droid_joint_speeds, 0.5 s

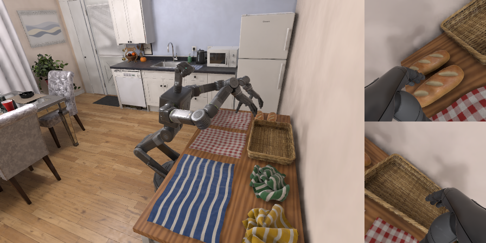R joints 109 26 -65 87 -115 101 -126, 584 -103 1072, 0 0 -100, 100 0 0, 96, tips 15 -12 123, 21 106 124, 4 106 125, -13 107 122, -28 104 102. L joints 97 50 -68 89 72 -79 38, 615 267 960, -5 -11 -99, -100 1 4, 96, tips 15 12 123, 21 -106 124, 4 -106 125, -13 -107 122, -28 -104 102. Torso joints 184. Base. Camera 674 -1342 1674, -36 80 -48, 92 38 -6

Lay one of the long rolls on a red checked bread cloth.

[0.00, 0.00, 0.00, 0.00, 0.00, 0.00, 0.00, 0.00, 0.000, 0.000, 0.000, 0.000, 0.000, 0.000, 0.000, 0.000, 0.000, 0.000, 0.000, 0.000, 0.000, 0.000, 0.000, 0.27, -0.15, -0.33, -0.08, -0.07, 0.04, 0.07, 0.00, 0.000, 0.000, 0.000, 0.000, 0.000, 0.000, 0.000, 0.000, 0.000, 0.000, 0.000, 0.000, 0.000, 0.000, 0.000, 0.000, 0.000, 0.000, 0.000]
